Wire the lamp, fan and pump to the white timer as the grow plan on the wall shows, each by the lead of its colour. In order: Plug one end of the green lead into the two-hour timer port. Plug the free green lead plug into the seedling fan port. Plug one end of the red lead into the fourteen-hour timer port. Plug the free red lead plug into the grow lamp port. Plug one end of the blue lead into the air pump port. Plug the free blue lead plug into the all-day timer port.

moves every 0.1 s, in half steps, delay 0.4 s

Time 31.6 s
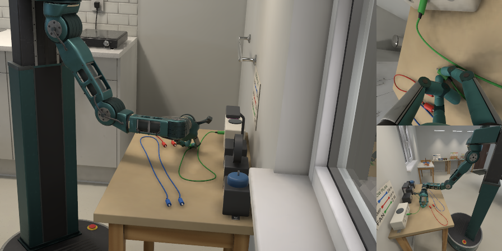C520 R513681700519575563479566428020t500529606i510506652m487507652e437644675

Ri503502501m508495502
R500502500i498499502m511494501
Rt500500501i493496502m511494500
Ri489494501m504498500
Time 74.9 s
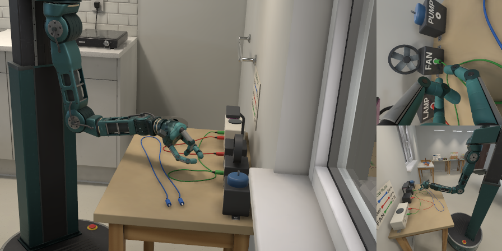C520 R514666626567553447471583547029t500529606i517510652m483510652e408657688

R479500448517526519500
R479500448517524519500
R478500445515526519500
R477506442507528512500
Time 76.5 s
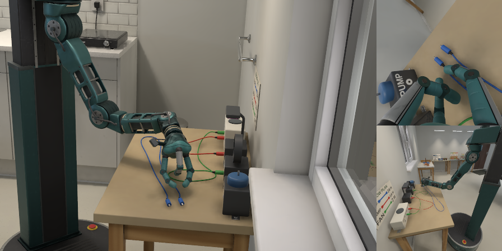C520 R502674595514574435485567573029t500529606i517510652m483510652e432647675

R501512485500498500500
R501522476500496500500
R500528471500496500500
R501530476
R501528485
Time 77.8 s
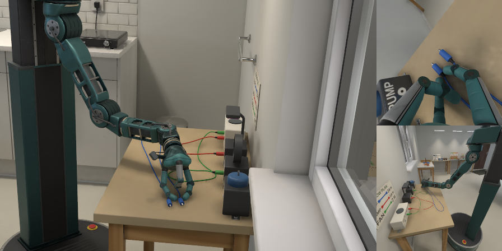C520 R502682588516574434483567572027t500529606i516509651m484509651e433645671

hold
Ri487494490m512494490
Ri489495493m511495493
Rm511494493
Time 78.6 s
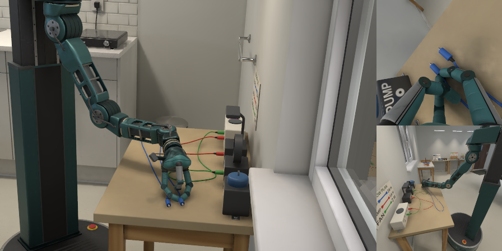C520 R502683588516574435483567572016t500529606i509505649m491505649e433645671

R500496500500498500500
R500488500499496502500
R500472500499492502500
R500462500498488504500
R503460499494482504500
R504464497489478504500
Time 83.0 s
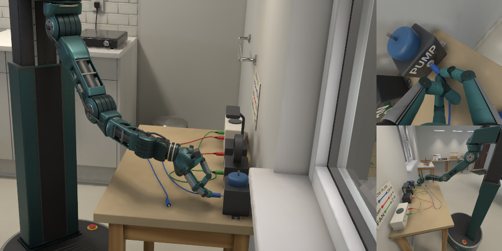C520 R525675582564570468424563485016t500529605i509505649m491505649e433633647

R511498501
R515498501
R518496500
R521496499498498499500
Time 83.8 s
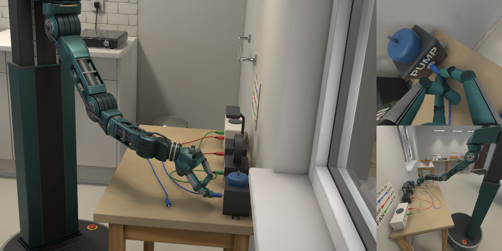C520 R527675582564570468424563485016t500529605i509505649m491505649e435631646

R511498501
R504498502
R498500504
R496502503
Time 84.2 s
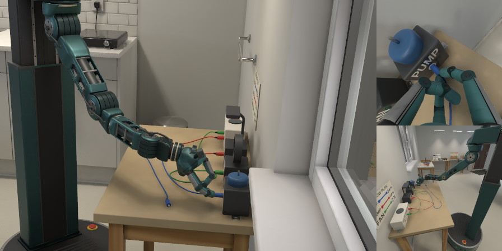C520 R527675582564570468423562485016t500529605i509505648m491505648e435630645

R496502503
hold
R497502501
hold
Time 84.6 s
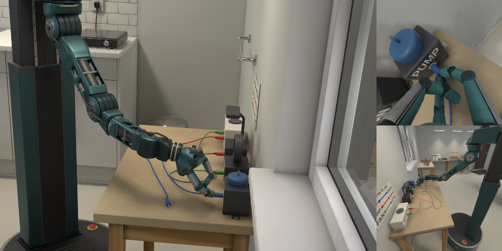C520 R527675582564570468424563484016t500529606i509505649m491505649e434632646

Ri505503499m495503499
Ri511506498m489506498
hold
Ri511507498m488507499
R500498500i504502503m496502503
Ri500500504m501500504
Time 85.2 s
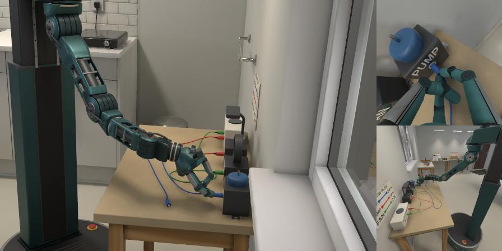C520 R527675582564570468424563484018t500529606i510506648m490506648e434632646

Ri495497504m505497504
Rt500500499i496498503m503498503
Rm502499502
hold
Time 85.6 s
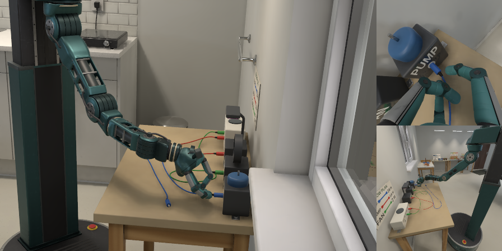C520 R526675582564570468424563484035t500529606i521512649m479512649e434632646

Rt500500501
hold
hold
R496496500500502500500
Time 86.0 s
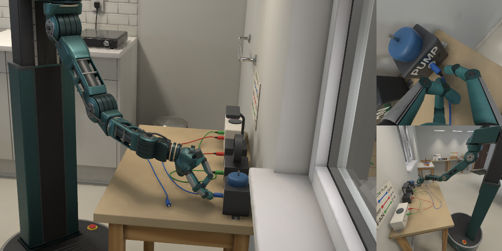C520 R526675582564570468424563484029t500529606i517510652m483510652e434632646

R491492500
R483488503503504499500
R473480505503508499500
R460472505504512497500
R450470507503516495500
R443474508501522485500
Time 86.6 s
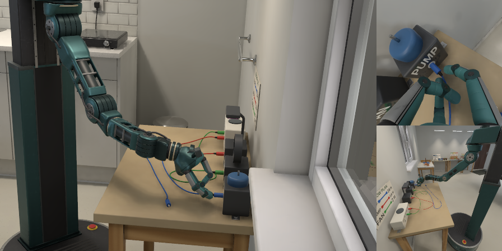C520 R525674582564570468424563485029t500529606i517510652m483510652e432635648

R439480511501524476500
R440488513500526473500
R440494513499530475500
R440500513498532477500
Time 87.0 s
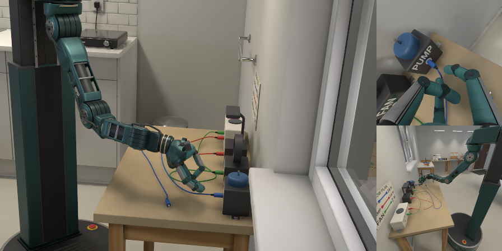C520 R514668583563567461426567496029t500529607i517510652m483510652e423644656

R442502514499532479500
R444504515500534482500
R448504515501536485500
R453506515503536488500
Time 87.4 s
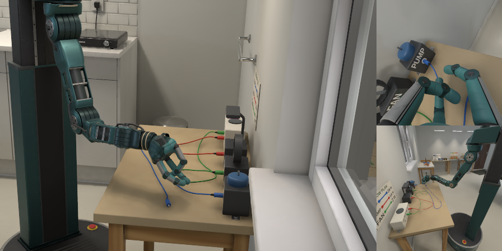C520 R501666586565555448441580510029t500529606i517510652m483510652e412653669

R461502512504536491500
R468500511510536494500
R475502510514534498500
R485506508519532502500
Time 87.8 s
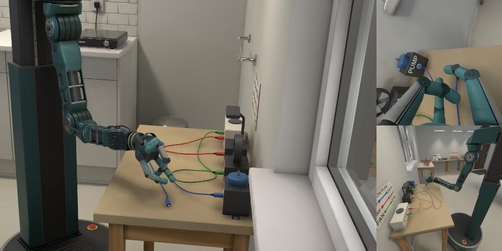C520 R491666588557549434453585522029t500529607i517510652m483510652e405657680

R490504506521532503500
R497506505525530503500
R503508504527528504500
R513510500527526504500
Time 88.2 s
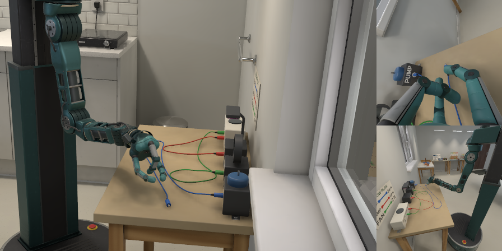C520 R483667590539554426465583543029t500529606i517510652m483510652e405657683

R521514499526524501500
R528518498518520500500
R534520499508516497500
R532518498502512496500
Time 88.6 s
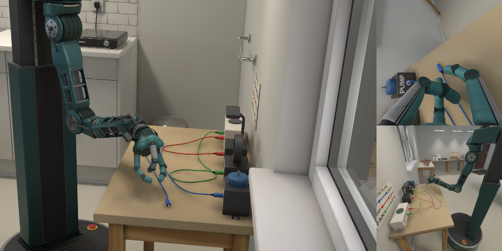C520 R483669591524567430473574562029t500529607i517510652m483510652e413655680

R523512498501508498500
R512504499
hold
hold
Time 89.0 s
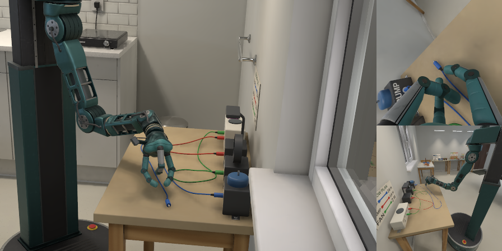C520 R489673591515574435483567572029t500529606i517510652m483510652e423651676

hold
hold
hold
hold
R501506494
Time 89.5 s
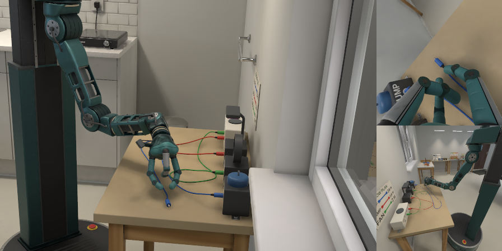C520 R491674591514574435485567573029t500529606i517510652m483510652e424651675

R502514487
R503522479
R505530476
R503530479
R502526487
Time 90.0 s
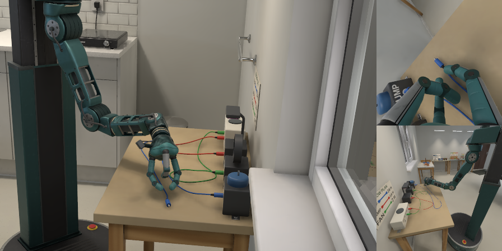C520 R492675590514574435485567573029t500529607i517510652m483510652e425650674

R501520494
R500516496
Ri501500501
R498512499i502501502m498501502
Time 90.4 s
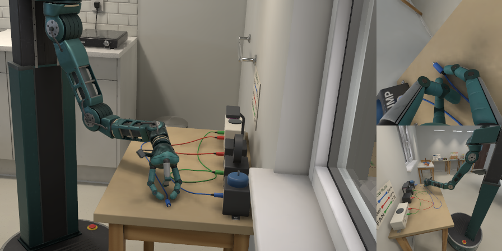C520 R492681586514574435485567573029t500529607i517510652m483510652e426649672

Ri503502503m496502503
Ri505503504m495503504
Ri492496501m508496501
Ri479488486m521488486
R499514497502502501500
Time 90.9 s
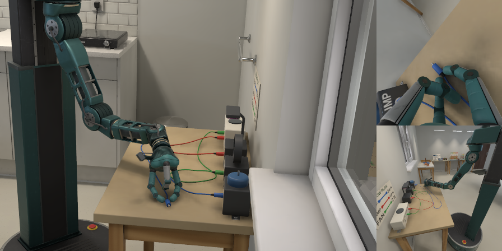C520 R492682585514574434485567572027t500529606i515509652m484509652e426649672

Ri487493490m513493490
Ri488494493m512494493
Ri488494493m512494493
Ri489494493m511494493
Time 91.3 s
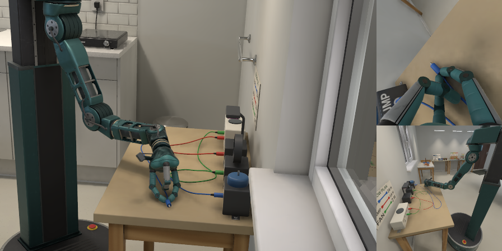C520 R492683585514574434485567573016t500529607i508505649m491505649e427649672

Rt500500499i489494493m511494493
hold
hold
R500494500500498500500
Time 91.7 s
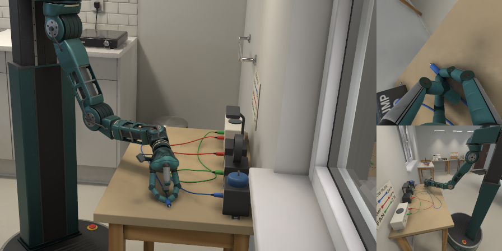C520 R492683585513574434485567573016t500529606i509505649m491505649e427649672

R499484502
R501466503500494500500
R502452510500492500500
R505446531500486500500
R512450557500482500500
R519468580500478500500
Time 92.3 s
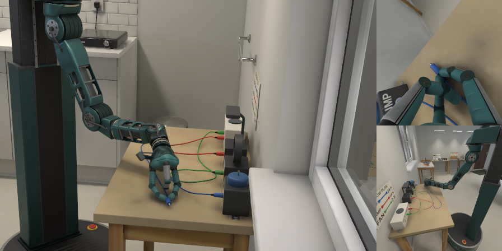C520 R493678585516574435483567572016t500529606i509505649m491505649e426649672

R523486595500478500500
R524498603500478500500
R524500603500478500500
R523500600500478500500
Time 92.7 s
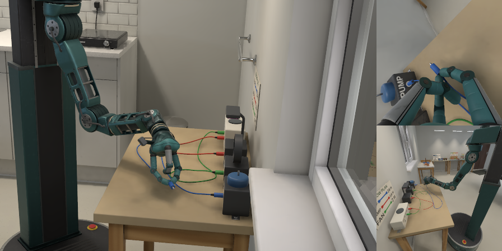C520 R496670599524574438473567569016t500529606i509505649m491505649e421652677

R525500601500478500500
R525500601500476500500
R524500603500476500500
R525500601502478501500
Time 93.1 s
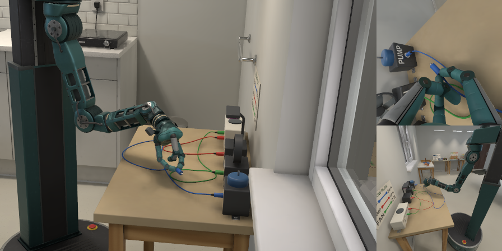C520 R500669619533574441464567565016t500529606i509505649m491505649e415655686

R525500601502478501500
R525500601500476500500
R523500600500476500500
R525500601503478499500
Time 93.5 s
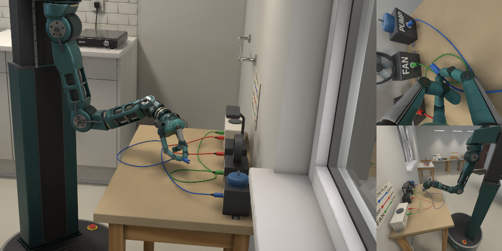C520 R506669644543574449452567557016t500529606i509505649m491505649e410657691

R525498601503478499500
R525498601500478500500
R525500601500476500500
R525500601502476501500
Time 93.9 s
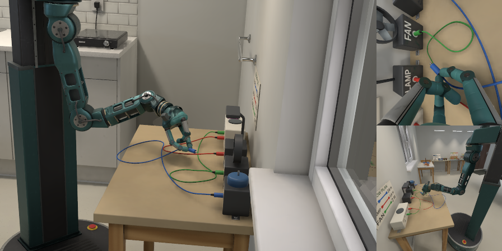C520 R511669663550574456444567549016t500529606i509505649m491505649e408657694

R525500601502476501500
R525498601500478500500
R525498601500478500500
R525500601502476501500
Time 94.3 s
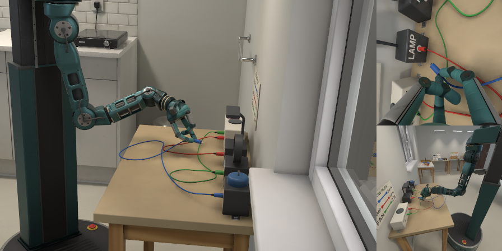C520 R516669685557574465437567539016t500529606i509505649m491505649e410657698

R525500601503476499500
R523500600501478498500
R524500598500478500500
R528502589500478500500
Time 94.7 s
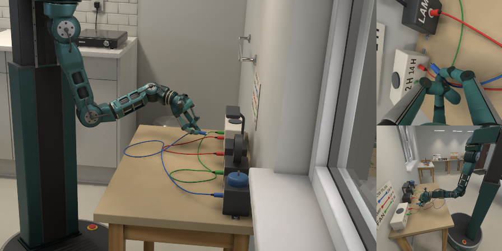C520 R521669707562574475431567527016t500529606i509505649m491505649e415655702

R530508576502480501500
R532518553502484501500
R534524532502486501500
R527524513500490500500
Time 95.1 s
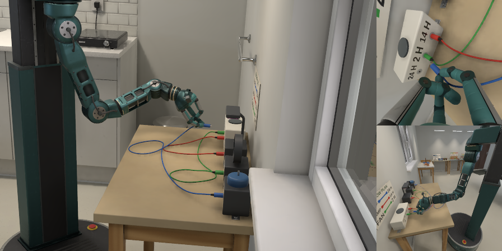C520 R526669729565574485428567516016t500529606i509505649m491505649e420653709

R519518502
R510510498501498498500
hold
hold
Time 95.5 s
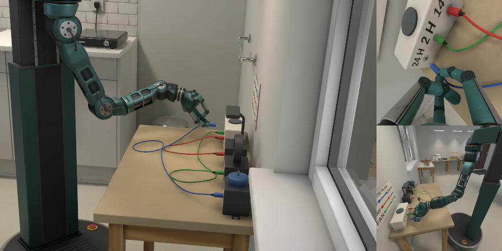C520 R533674737566575492426567509016t500529606i509505649m491505649e425651711

hold
R505500498
R514500498
R517500497
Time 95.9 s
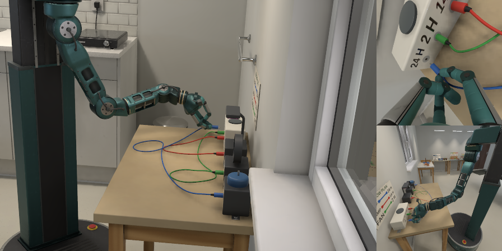C520 R534675737567574492426567508016t500529606i509505649m491505649e425650711

R517500497
R514498498
R513498500
R512500499
R510498498
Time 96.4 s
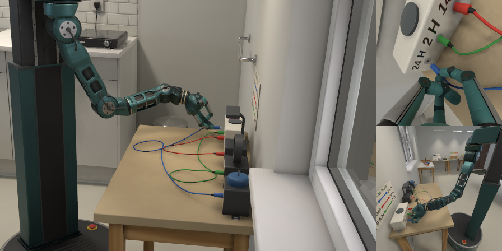C520 R537675736567574492426567508016t500529606i509505649m491505649e428649712

hold
R507498499
hold
hold
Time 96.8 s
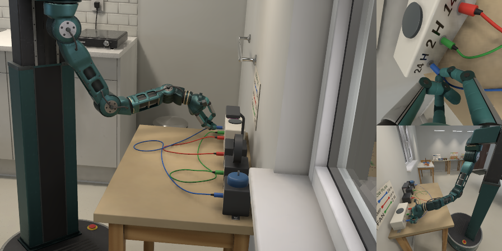C520 R539675736566574492426567508016t500529606i509505649m491505649e430648712

R512498499
R514498498
R517496497
R520496496
R522496495
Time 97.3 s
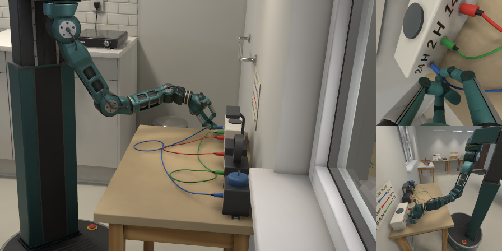C520 R540675736566574492426567508016t500529606i509505649m491505649e430648712

R524498496
hold
hold
R509496500
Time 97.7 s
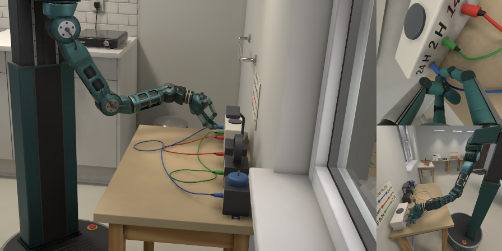C520 R541675736566575492426566508016t500529606i509505649m491505649e431647713

R503498499
R497500501
R493502501
hold
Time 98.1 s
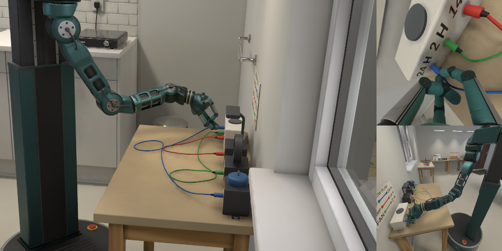C520 R541675736566575492426566508016t500529606i509505649m491505649e432647713

hold
R496500500
hold
Ri505503499m495503499
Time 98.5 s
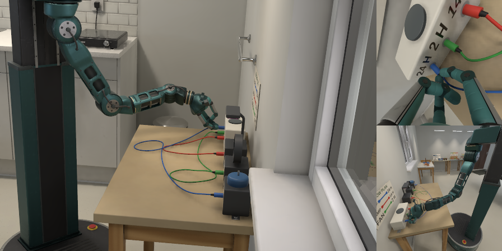C520 R541675736567574492426567509016t500529606i508505649m491505649e430648712

Ri511506498m489506498
Rt500500501
Ri512507499m488507499
Ri504502503m496502503
Ri500500504m501500504
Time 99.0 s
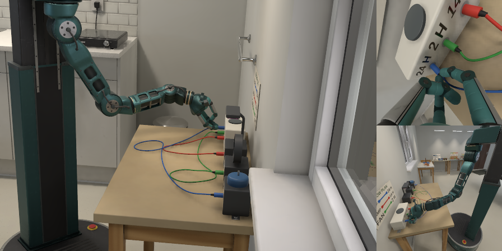C520 R541675736567574492426567508020t500529606i511507648m488507648e430648712

Ri496498504m505497504
Ri497498503m504498503
hold
hold
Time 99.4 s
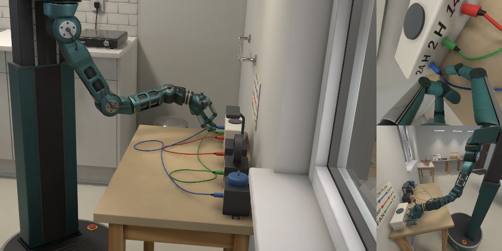C520 R540675736567574492426567508034t500529606i520512650m480512650e430648712

hold
R498492499
R493480501
R484464501
R475450501
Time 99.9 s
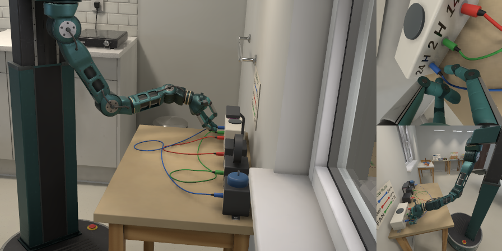C520 R540675736567574492426567508030t500529606i518510652m483510652e430648712

R456442503
R439440506
R425444508
R422450509500500500500
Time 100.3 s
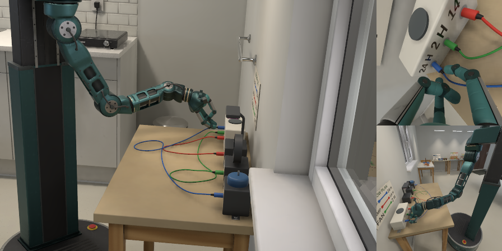C520 R537668737567574492426567508030t500529606i518510652m483510653e428649712

R432458507
R445466504
R461476503
R477486502
